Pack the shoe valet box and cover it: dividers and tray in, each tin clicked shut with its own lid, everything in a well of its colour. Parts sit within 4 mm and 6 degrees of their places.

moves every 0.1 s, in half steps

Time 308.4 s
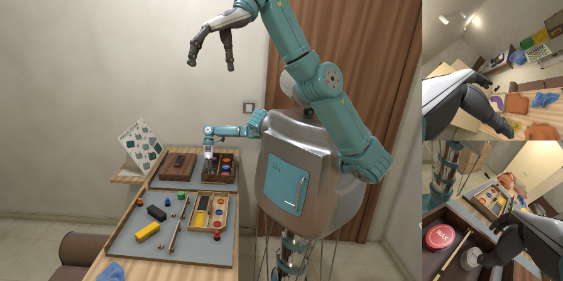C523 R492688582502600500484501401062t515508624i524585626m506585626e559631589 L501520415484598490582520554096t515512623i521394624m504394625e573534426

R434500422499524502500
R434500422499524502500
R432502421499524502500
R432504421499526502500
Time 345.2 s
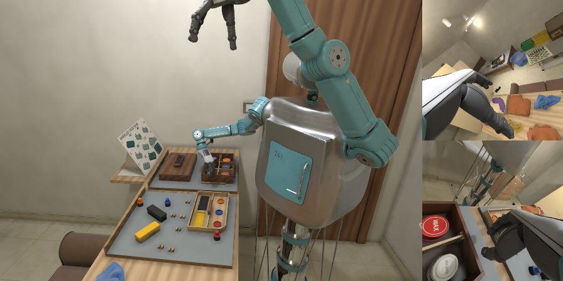C523 R493688569502600499546498411030t515524624i524570626m507570625e546624586 L502507416483598489582520554096t515512623i521394624m504394625e575521428

R476506424500464500500
R482506424500464500500
R486506423499464502500
R489504422499462502500
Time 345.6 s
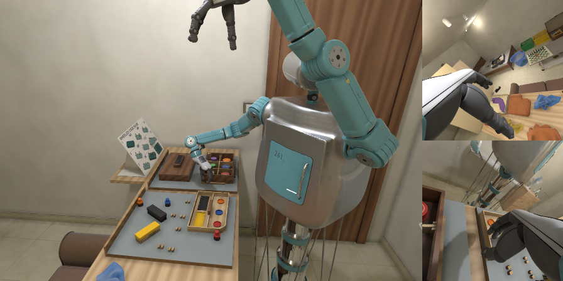C523 R489689553502600500569499427030t515524624i524570626m507570625e536626583 L502507416483598489582520554096t515512623i521394624m504394625e575521428

R493504421499462502500
R498504421500464500500e449496482
R502502420498464499500e450496479
R506500422497464501500e457508470
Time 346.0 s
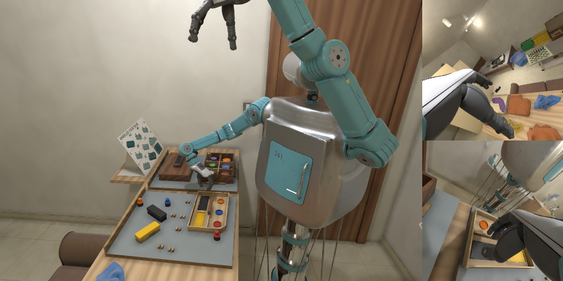C523 R489690536501600501586499449030t515524624i524570626m507570625e526626578 L502507416483598489582520554096t515512623i521394624m504394625e575521428

R511500419497464501500e459510467
R516500417500464500500e459512460
R521498416500464500500e460512457
R524498417498464499500e463514455 Le496502499
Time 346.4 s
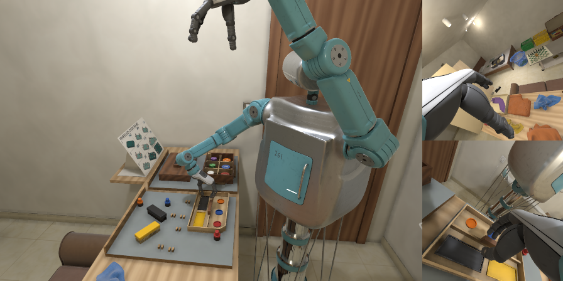C523 R493689518501600501597500474030t515524624i524570626m507570625e517629570 L502507416483598489582520554096t515512623i521394624m504394625e576520429

R524498430497468501500e468510459
R520500443499476502500e474506466
R511500468500488500500e484502480 Le501498503
hold
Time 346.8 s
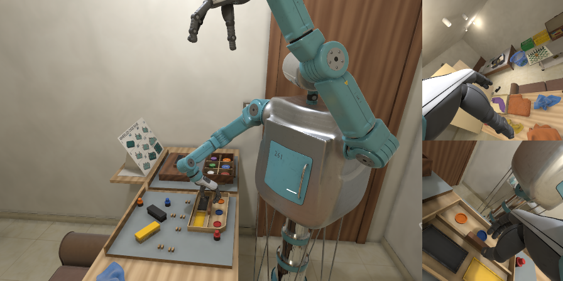C523 R496689508500600501599500489030t515524624i524570626m507570625e511630563 L502507416483598490582520554096t515512623i521394624m504394625e574521427

hold
hold
R499524502t500502500i500497500m500498500
R501546503t500504500i500494500m500495500
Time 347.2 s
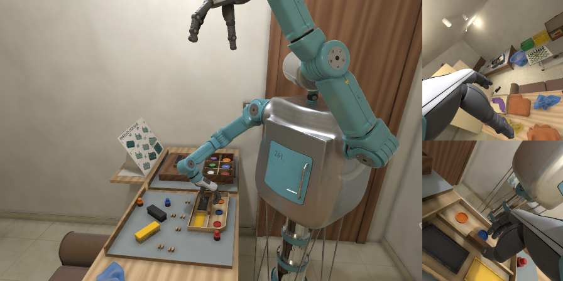C523 R496691508500600500599500488030t515524624i524569626m507569625e511631562 L502507416483598489582520554096t515512623i521394624m504394625e575521428

R504546501
R502534501500498500500t500503500i500494499m500495500
R500518500t500503500i500494499m500495500
R500506500500500500500i500495500m500495500
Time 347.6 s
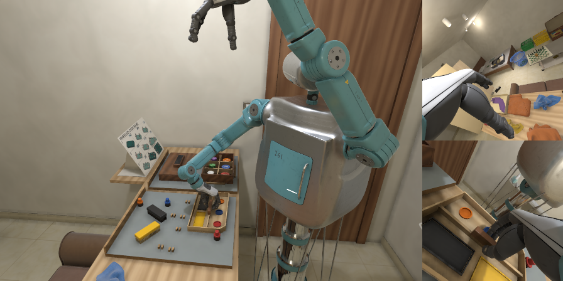C523 R496699509500600500599500489018t515529624i524561625m507562625e512633560 L502507416483598489582520553096t515512623i521394624m504394625e575521428

Rt500503500m500495500
Rt500503500i500496500m500495500
Rt500503500i500495500m500495500
Rt500504500i500495500m500495500
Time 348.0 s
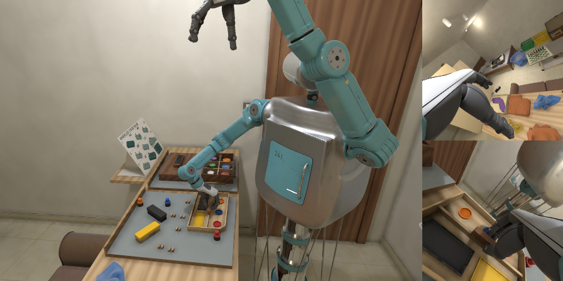C523 R496699509500600500599500489012t515531624i524557626m507557626e512633560 L502507416483598489582520554096t515512623i521394624m504394625e575521428

Rt500503499i499499499m500499499
Rt501510497i499497498m499497498
Rt502517494i498494497m499494496
R500500500
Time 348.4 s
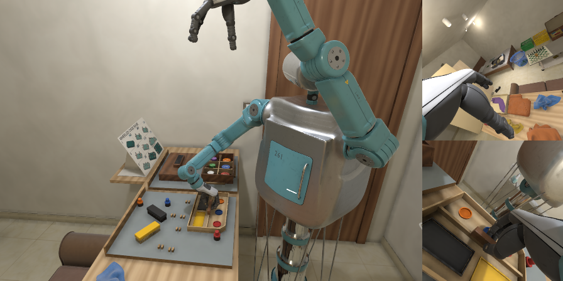C523 R496699509500600500599500489009t515533624i524557625m506557625e512633560 L502507416483598489582520554096t515512623i521394624m504394625e575521428

R500498500i498492497m500492496
R500490500
R500478500i499492497
R500464500
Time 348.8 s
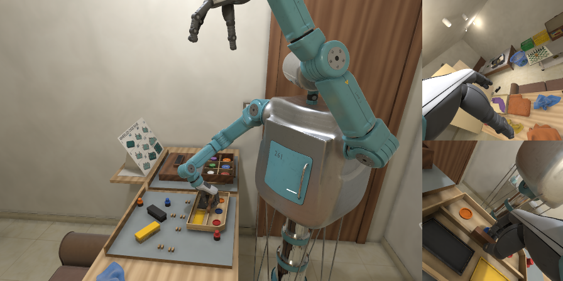C523 R496696509500600500599500489009t516533624i524557625m507557625e512633561 L502507416483598489582520554096t515512623i521394624m504394625e575521428

R497450501500502500500
R490436511500508500500
R479432524500518500500e489456538
R468454538500528500500e491446545
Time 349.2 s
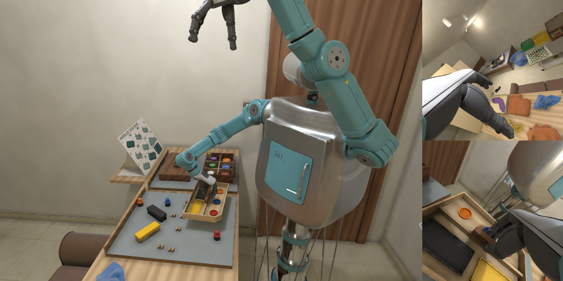C523 R493683512500600500598500480009t516533624i524557625m507557625e510626567 L502507416483598490582520554096t515512623i521394624m504394625e575521427

R463478546498536499500e498450544
R462488550500538500500
R462490550500538500500
R464490549500538500500
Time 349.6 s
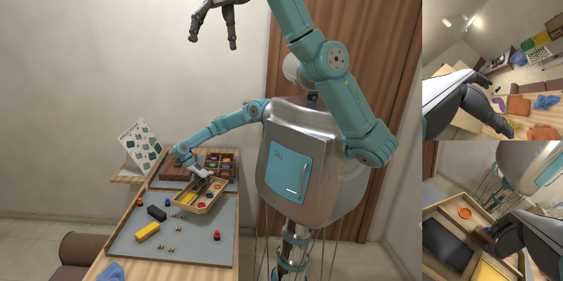C523 R485681523500600500588500453009t516533624i524557625m507557625e511617575 L502507416483598490582520554096t515512623i521394624m504394625e575521427

R466492550500540500500e517474529
R470492549500540500500 Le505498504
R472492550500538500500
R475492548502538501500
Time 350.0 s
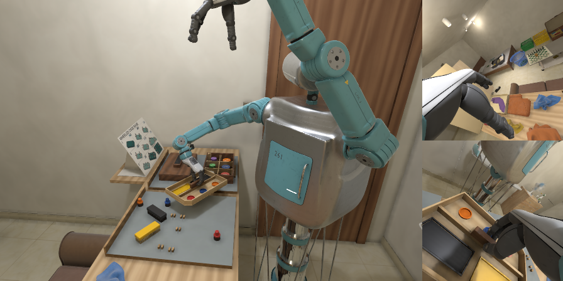C523 R479679533501600500571499430009t516533624i524557625m507557625e515611582 L502507416483598490582520554096t515512623i521394624m504394625e575521428

R477494549502538501500
R479494548500538500500
R482496547500538500500
R486496548500538500500
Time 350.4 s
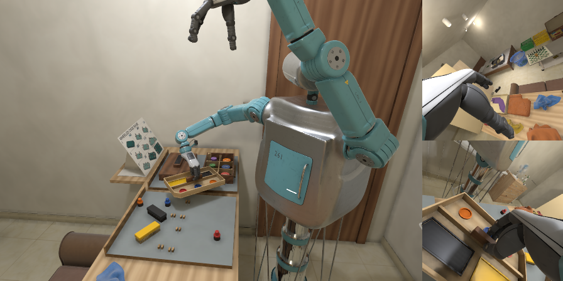C523 R474678543501600500549499413009t516533624i524557625m507557625e520607587 L502507416483598490582520553096t515512623i521394624m504394625e575521428

R487496549500538500500
R489494549502540501500
R493494546502540501500
R494496547502538501500
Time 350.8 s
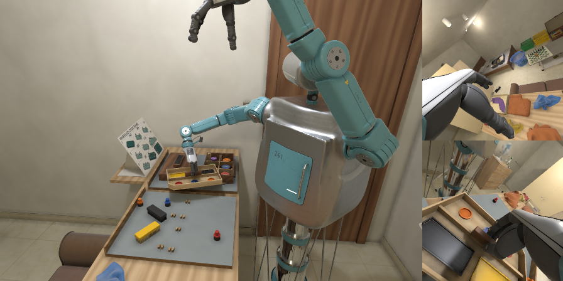C523 R472677554500600500521500402009t516533624i524557625m507557625e528608590 L502507416483598490582520553096t515512623i521394624m504394625e575521428

R495496545500538500500
R497496546500538500500e540504512
R501494545500538500500e543502511
R505494546500538500500e545504509
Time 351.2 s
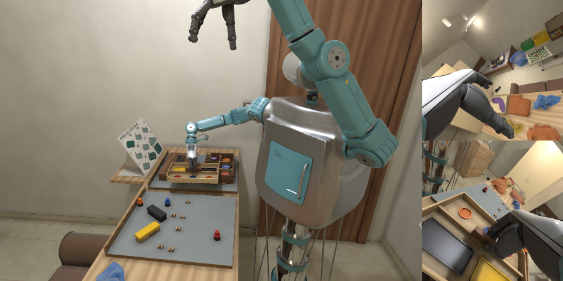C523 R472676562500600500496500400009t516533624i524557625m507557625e537610592 L502507416483598490582520554096t515512623i521394624m504394625e575521428

R508496545502538501500
R508496545502540501500t500515496
R510496544500540500500e550526496
R513498543500538500500e552536490
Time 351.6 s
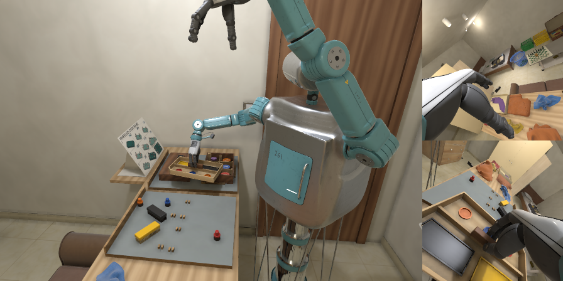C523 R474675573500600500464500407009t515533624i524557625m507557625e547612593 L502507416483598490582520554096t515512623i521394624m504394625e575521428

R515500543500538500500e550528490
R517500544500538500500e549526487
R521500543500538500500e549524487
R524498542502538501500
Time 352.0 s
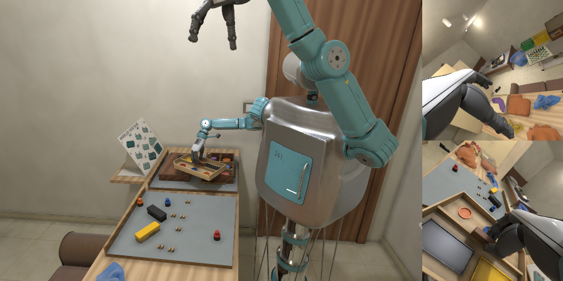C523 R478676583500600500439500421009t515533624i524557625m507557625e557619590 L502507416483598490582520554096t515512623i521394624m504394625e575521428

R525498543502538501500e549516485
R527498543500538500500e546526478
R530500542500540500500
R532500543500540500500
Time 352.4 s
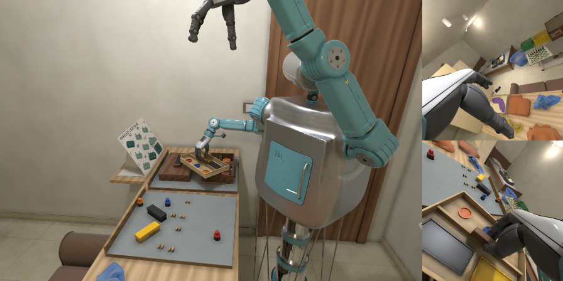C523 R484676592500600500419500442009t515533624i524557625m507557625e568623587 L502507416483598489582520554096t515512623i521394624m504394625e575521428

R534502543500538500500e543514479
R536502542500538500500e540524469
R539504539500538500500t502516495
R543506540500538500500
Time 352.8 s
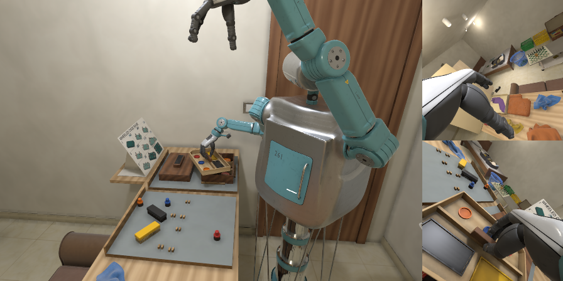C523 R492677601500600499406500467009t515533624i524557625m507557625e577626581 L502507416483598489582520554096t515512623i521394624m504394625e575521428

R545506541500538500500
R547506542502538501500
R548506540502540501500
R552506539500540500500
